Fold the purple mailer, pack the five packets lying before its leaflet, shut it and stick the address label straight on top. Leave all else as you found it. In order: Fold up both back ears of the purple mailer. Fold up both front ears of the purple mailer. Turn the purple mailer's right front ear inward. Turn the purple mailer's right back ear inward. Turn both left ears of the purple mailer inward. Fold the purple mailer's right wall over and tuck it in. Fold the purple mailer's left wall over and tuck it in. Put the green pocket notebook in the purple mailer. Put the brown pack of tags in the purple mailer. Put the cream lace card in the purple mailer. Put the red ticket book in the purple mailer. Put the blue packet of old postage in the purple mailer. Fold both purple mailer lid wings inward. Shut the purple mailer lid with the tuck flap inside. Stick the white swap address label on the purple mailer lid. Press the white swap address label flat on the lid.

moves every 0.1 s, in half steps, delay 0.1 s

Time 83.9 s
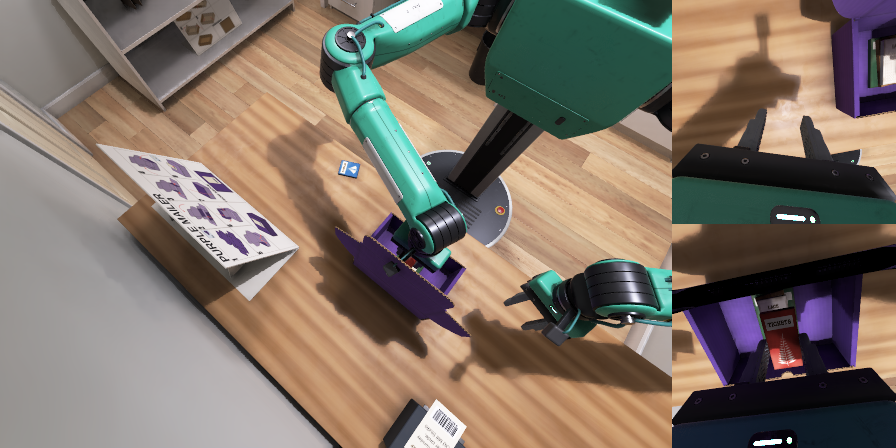C569 R548678291500600501424499565039e508610377 L598668259482598490451500587045e700611257

R503576500
R500556503
R500530503500500500517
R500510503
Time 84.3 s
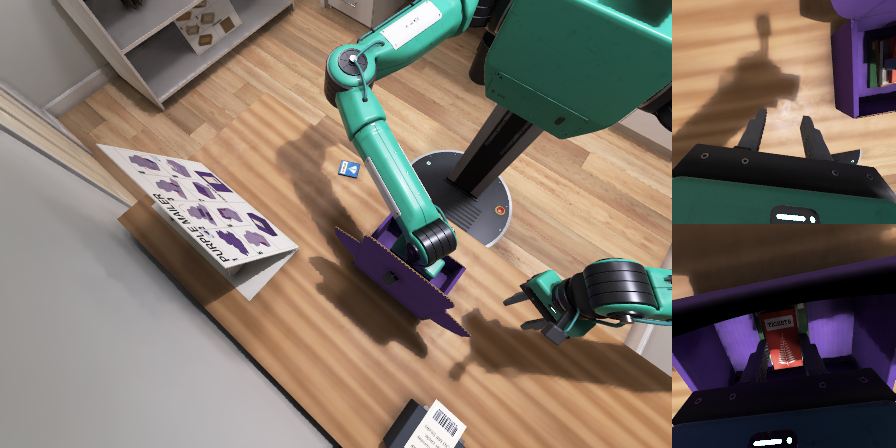C569 R549692290500600500424500565039e510619374 L598668259482598490451500587045e700611257

hold
hold
hold
hold
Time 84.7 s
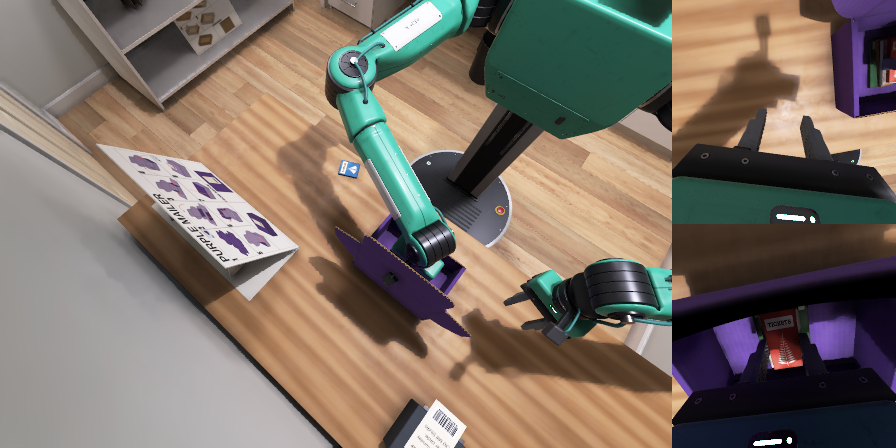C569 R549693290500600500424500565042e511619374 L598668259482598490451500587045e700611257

hold
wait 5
R498498504
hold
hold
